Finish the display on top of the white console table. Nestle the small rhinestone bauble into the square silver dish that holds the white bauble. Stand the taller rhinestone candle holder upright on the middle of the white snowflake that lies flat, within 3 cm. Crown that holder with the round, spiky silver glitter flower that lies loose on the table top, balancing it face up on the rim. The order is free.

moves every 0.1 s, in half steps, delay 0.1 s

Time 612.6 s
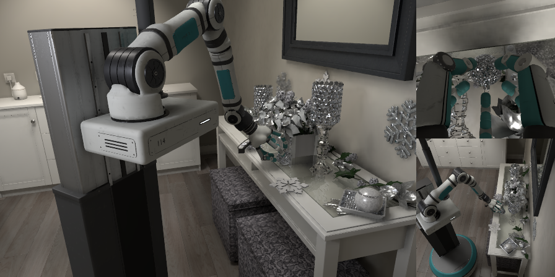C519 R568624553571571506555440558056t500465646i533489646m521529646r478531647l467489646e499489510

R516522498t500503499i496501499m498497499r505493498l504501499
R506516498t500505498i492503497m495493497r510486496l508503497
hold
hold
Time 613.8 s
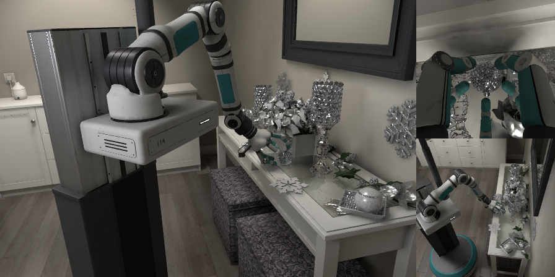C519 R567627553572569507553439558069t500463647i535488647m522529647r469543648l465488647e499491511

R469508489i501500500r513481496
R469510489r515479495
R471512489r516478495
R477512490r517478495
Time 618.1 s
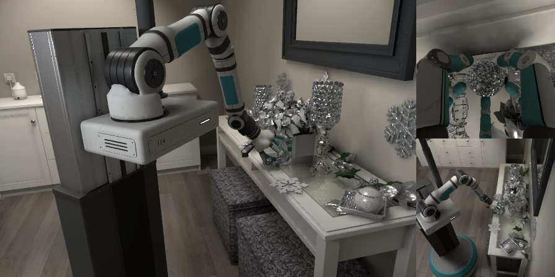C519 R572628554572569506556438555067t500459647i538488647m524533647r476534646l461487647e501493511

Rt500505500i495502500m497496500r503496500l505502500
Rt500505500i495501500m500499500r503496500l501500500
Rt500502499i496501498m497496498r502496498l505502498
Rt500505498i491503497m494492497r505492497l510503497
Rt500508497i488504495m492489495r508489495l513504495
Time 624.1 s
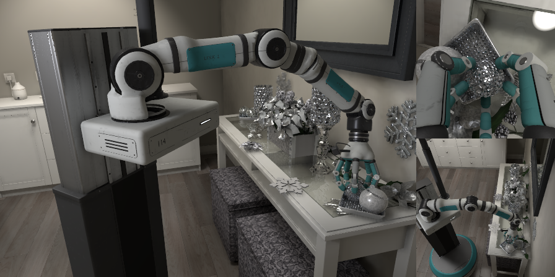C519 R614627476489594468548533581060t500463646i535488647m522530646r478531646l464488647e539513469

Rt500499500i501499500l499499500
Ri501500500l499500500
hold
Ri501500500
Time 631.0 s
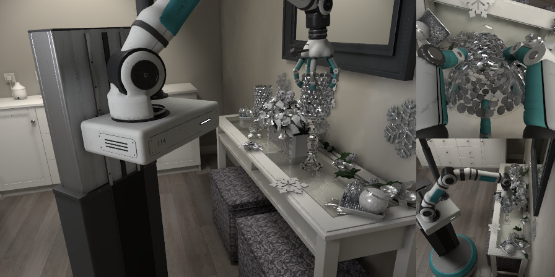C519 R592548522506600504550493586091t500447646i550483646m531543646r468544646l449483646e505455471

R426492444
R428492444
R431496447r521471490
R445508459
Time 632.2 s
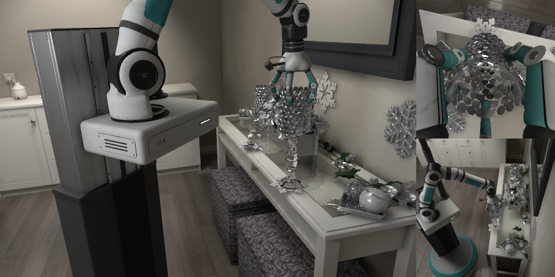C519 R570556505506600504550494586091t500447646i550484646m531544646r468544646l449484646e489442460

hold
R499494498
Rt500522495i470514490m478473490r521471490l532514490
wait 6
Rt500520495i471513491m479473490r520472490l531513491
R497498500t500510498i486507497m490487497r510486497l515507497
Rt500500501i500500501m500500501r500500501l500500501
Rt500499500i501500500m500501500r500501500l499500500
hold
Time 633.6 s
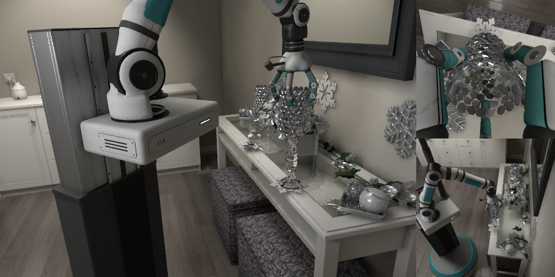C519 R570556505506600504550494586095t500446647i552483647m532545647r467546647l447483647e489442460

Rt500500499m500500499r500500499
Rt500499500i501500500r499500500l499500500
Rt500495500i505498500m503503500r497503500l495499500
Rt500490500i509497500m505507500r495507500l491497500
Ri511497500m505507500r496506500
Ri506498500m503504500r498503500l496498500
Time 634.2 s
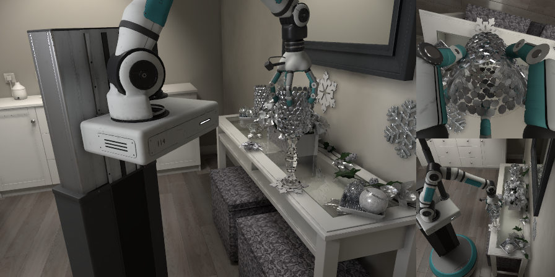C519 R570556505506600504550494586105t500440646i557481646m535549646r464549647l443482646e489442460

Rt500499500i501500500m501501500
hold
R498494497
R498488497
R498476497
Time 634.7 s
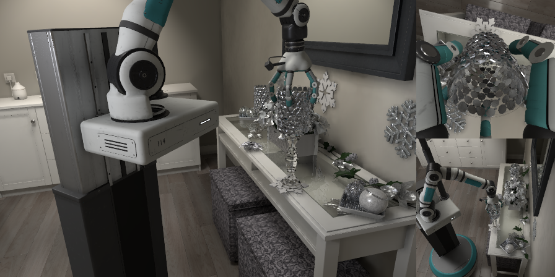C519 R570555505506600504550494586113t500435646i562480646m538553646r462552647l439480646e488442460

R499460498
R497450500
R497450500
R497458500
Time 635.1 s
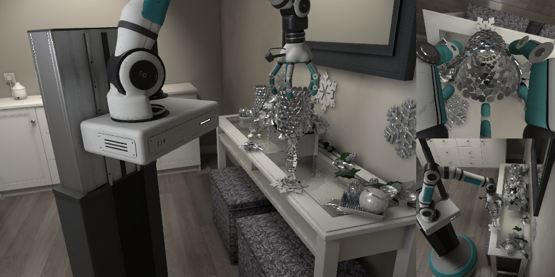C519 R570548505506600504550494586113t500435646i562480646m538553646r462552647l439480646e486441458

R499468498
R499482498
hold
hold
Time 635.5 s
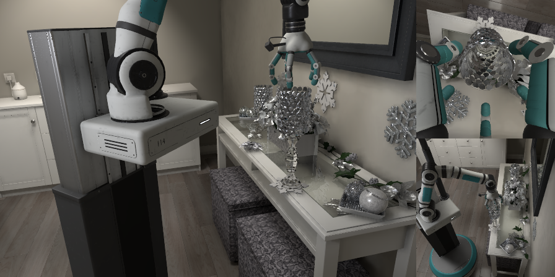C519 R570541505506600504550494586113t500435646i562480646m538553646r462552647l439480646e483439457

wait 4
R498500497
hold
R499498498
hold
R497496500t500503500i498501500m499498500r501498500l502501500
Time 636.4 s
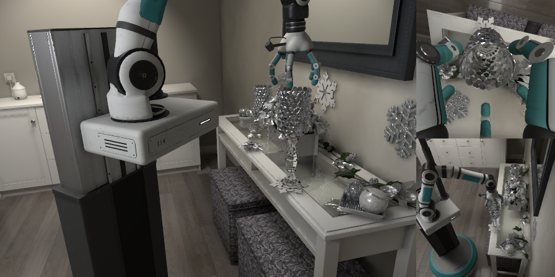C519 R570541505506600504550494586113t500435646i562480646m538553646r462552647l439480646e484440457

R495490507t500506500i494502500m497495500r503495500l506502500
R492482519t500509500i491503500m495492500r505493500l509503500
R487476535t500504500i495501500m497496500r503496500l505502500
R481472553503500500500t500504500i495501500m497496500r503496500l505502500
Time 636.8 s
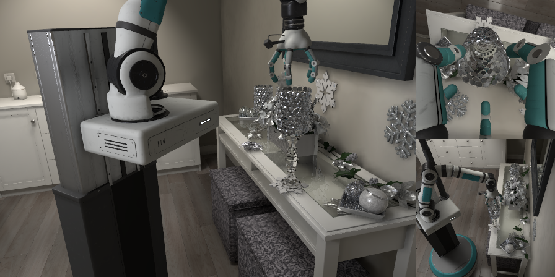C519 R569539508506600504550494586100t500443646i555482646m534547646r465547647l445482646e483439457

R476478573503502500500t500501500i498500500m499499500r501499500l502500500
R471488586t500508500i489504499m493490499r507491499l511503499
R470506592503502500500t500501500i499501500m499499500r501499500l501500500
R473522592503504500500t500504500i495502500m497496500r503496500l505502500
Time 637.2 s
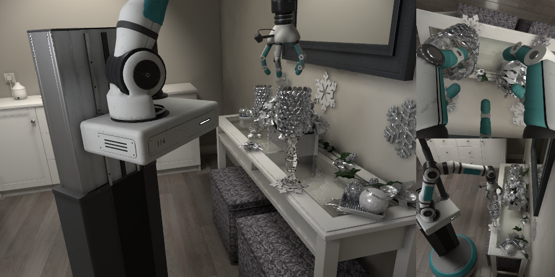C519 R564536525506600505551493586088t500448646i549484646m530541646r470542646l452484646e483440462

R474538587503504500500t500499500i502499500m501502500r499502500l497499500
R473548582m501501500
R474556577504502499500i502499500
R476562573
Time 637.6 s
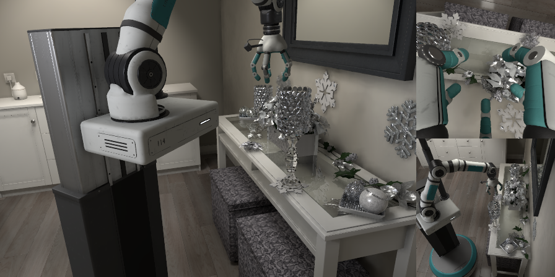C519 R558545544506600506553492584089t500447646i550484646m531542646r469543646l450484646e486445472

R475566568503502500500
R475570565503504500500
R475572563504504499500
R474572561
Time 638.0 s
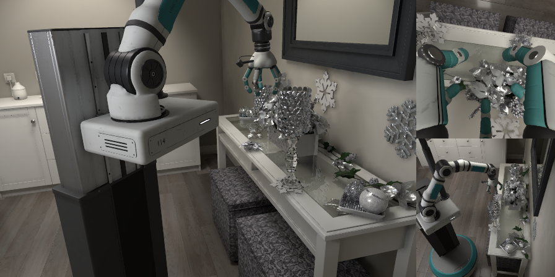C519 R553560560506600507555491583090t500447646i550484646m531542646r469543646l449483646e490452483

R473574559503502500500
R473576559503502500500
R473576557504502499500
R472576555504504499500
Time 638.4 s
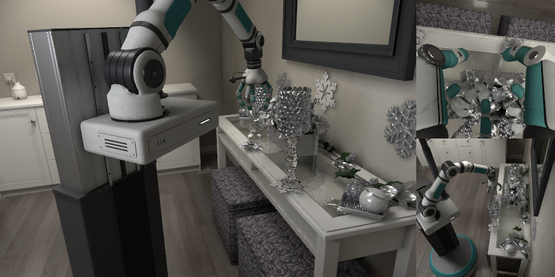C519 R547577574506600508557490582090t500447646i550484646m531542646r469543646l449483646e493462494

R471576553
R470576556503502498500
R472576555504502499500
R472576555503502500500
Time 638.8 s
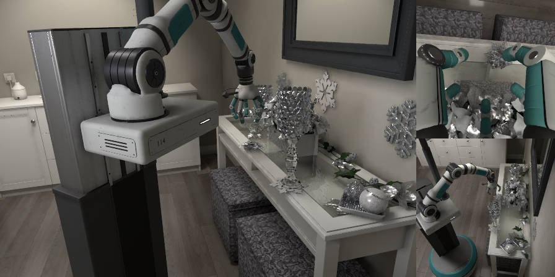C519 R541595587507599509558488580090t500447646i550484646m531542646r469543646l449483646e493474505

R479576554503504500500
R482574552
R495564542504502499500
R505552532
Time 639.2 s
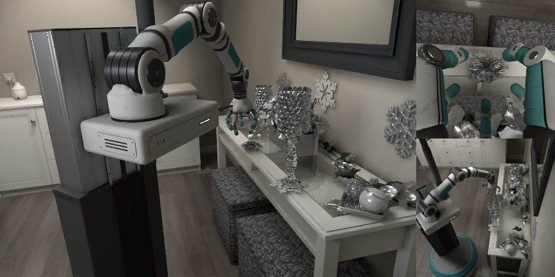C519 R536612599506599510560488579090t500447646i550484646m531542646r469543646l449483646e493491515

R512534519
R512520509
R508508501
hold
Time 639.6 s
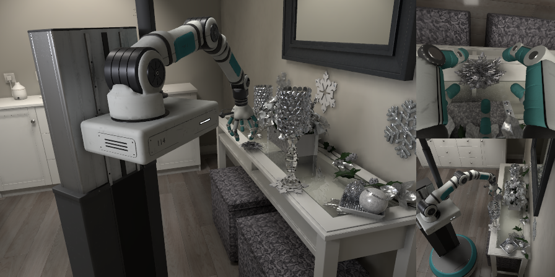C519 R538619603507599511561487578090t500447646i550484646m531542646r469543646l449483646e494502518

hold
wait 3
R500496497
R502496496
hold
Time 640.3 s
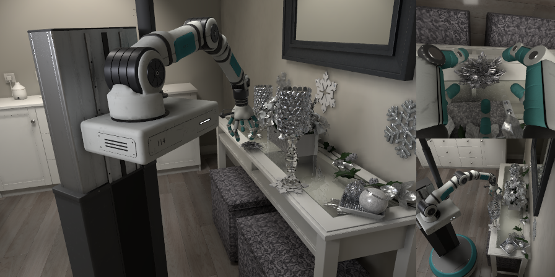C519 R539619603507599512561487578090t500447646i550484646m531542646r469543646l449483646e494502518

R500498497
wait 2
R503502498t500503500i497501500m498497500r502497500l503501500
R510508500t500507500i493502500m496494500r504494500l507502500
R520516502500502500500t500510500i490503500m494492500r506492500l510503500
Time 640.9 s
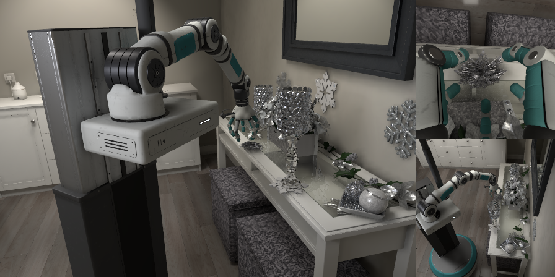C519 R540619603507599512561487578087t500449646i549484646m530541646r470542646l451484646e495503518

R532524505502502499500t500511500i489504500m493491500r506491500l511504500
R534532504t500511500i489504500m493491500r507491500l511504500
R530536502t500511500i489504500m493491500r507491500l511504500
R520532502t500511500i489503500m493491500r507491500l511503500
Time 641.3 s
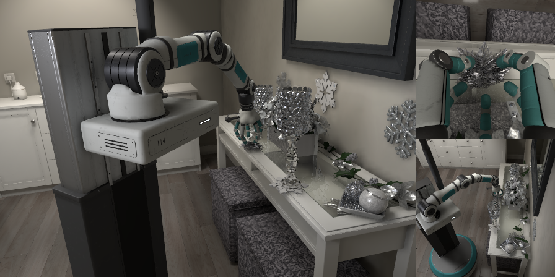C519 R546626604507599512561486578060t500463646i536488646m522531646r477531646l463488646e497512518

R510524500t500511500i489503500m493491500r507491500l511503500
R502518496t500511500i489503500m493491500r507490500l499499500
R499520496500502500500t500499499i488503500m493491500r507490500
Rt500504498i498499499m499499499r501499499l506498499
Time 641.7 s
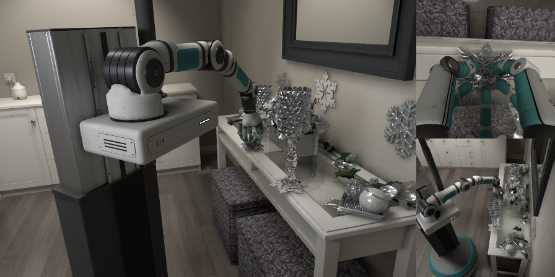C519 R548628605508599512561486578036t500471648i526494647m514520647r485521647l467493646e499520518

R498518494498500501500t500507497i495500497m499497497r501498497l511500498
Rt500509497i494500496m498497496r501498496l513501497
R498516494498500501500t500509496i493500497r502497497l514501497
hold
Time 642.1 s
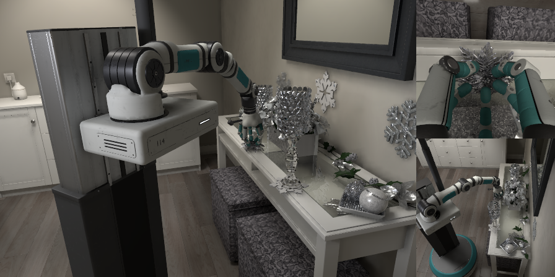C519 R548629605507599511562487577030t500471647i523496644m511516643r488517643l467494646e499521518

Rt500508497
hold
hold
hold
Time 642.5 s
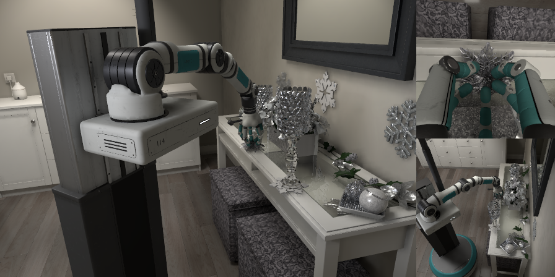C519 R548629605507599510562488577028t500472647i523497643m510515643r489516643l467495646e499522518

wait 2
R496506495
R496500495
R495492497
R493486495
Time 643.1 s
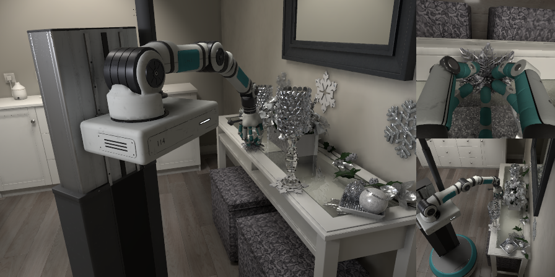C519 R548629604507599510562488577027t500472647i523497644m510515643r489516643l468496646e499521518

R493482495
R495482497
hold
hold
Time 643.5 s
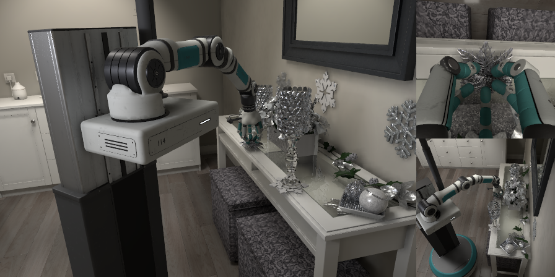C519 R547626604507599510562488577027t500473647i524495645m510515643r489516643l469497646e498516518

R500498497
R500496497
hold
hold
R496494495
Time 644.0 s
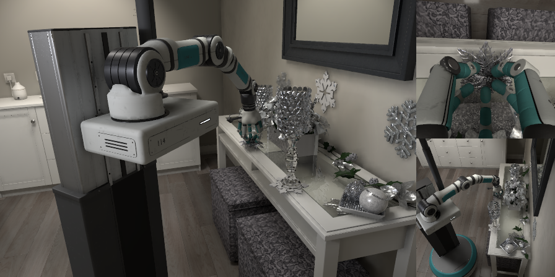C519 R547625604507599510562488577027t500473647i524495645m510515643r489516643l469497646e498516518

R495490497
R495488497
R495488497
R493488495
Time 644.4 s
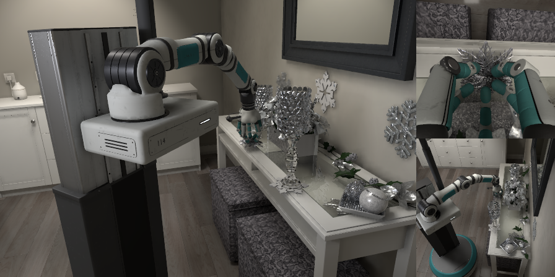C519 R547624604507599510562488578027t500473647i524495645m510515643r489516643l469497646e498514518

R493490495
hold
hold
hold
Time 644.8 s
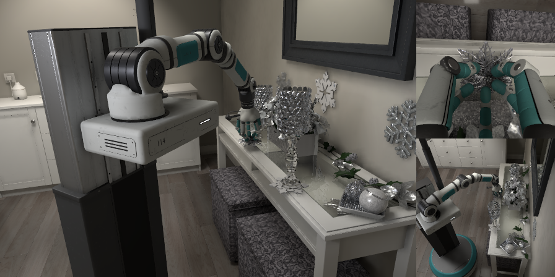C519 R546622604507599511562487578027t500473647i524495645m510515643r489516643l469497646e497511518

hold
R491488495
R480478490
R471462479
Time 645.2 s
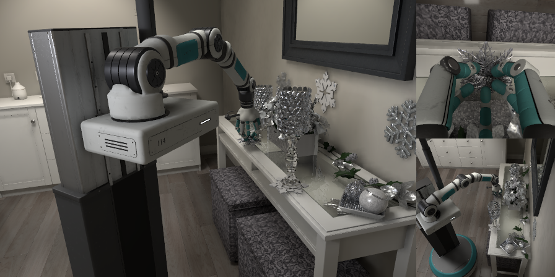C519 R544621604507599511562488578027t500473647i524495645m510515643r489516643l469497646e497510518

R467446467499500498500
R470426455
R474416444499500498500
R485410438
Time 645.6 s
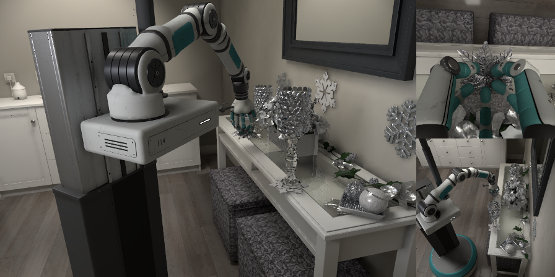C519 R538608596508599510562487578027t500473647i524495645m510515643r489516643l469497646e494492515

R492408438499500498500
R499408437
R503408436499500498500
R509408437
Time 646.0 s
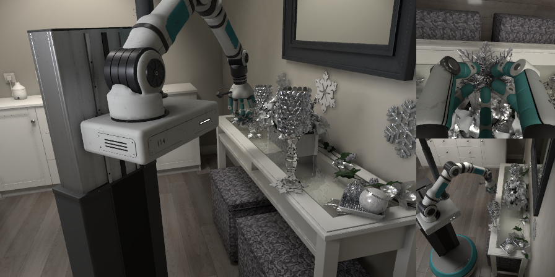C519 R536589583510599511562486578027t500473647i524495645m510515643r489516643l469497646e490470504

R510408439499500498500
R516408439
R520408438499500498500
R522410437
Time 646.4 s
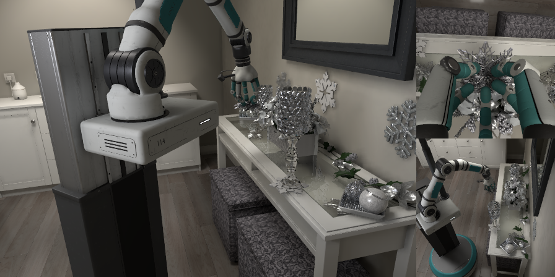C519 R539569569511599511561485578027t500473646i524495645m510515643r489516643l469497646e486455490

R523412436496500498500
R528414435
R531416433499500498500
R534420430
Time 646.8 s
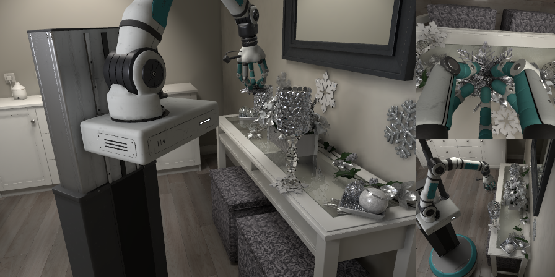C519 R545550556512599510561484578027t500473646i524495645m510515643r489516643l469497646e481445477

R536426426499500498500
R539434424498500497500
R540440418
R543452413499500498500
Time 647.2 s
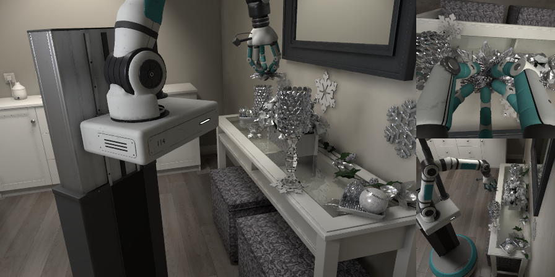C519 R553535539514599510560484578027t500473646i524495645m510515643r489516643l469497646e477440465

R544466407500500497500
R543484403
R539500404
R532512414498502497500
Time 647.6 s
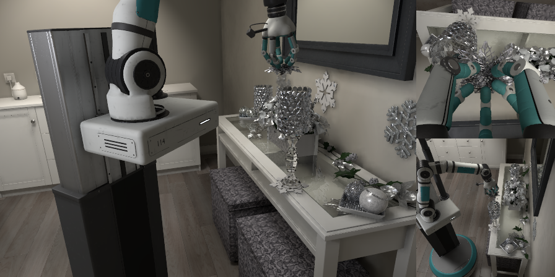C519 R563529519515598510560483578027t500473646i523495645m510515643r489516643l469497646e475437456

R524520430
R513518449499500498500
R505512468
R500506484
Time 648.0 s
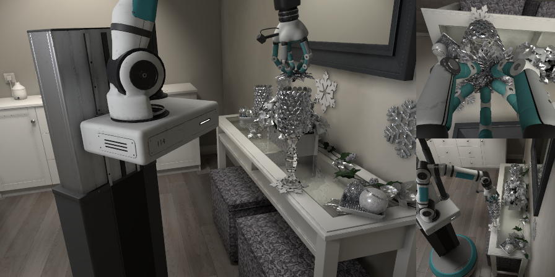C519 R568533505516598510560482578027t500473646i523495645m510515643r489516643l469497646e474436452

R499500496499500498500
R499498498
hold
hold
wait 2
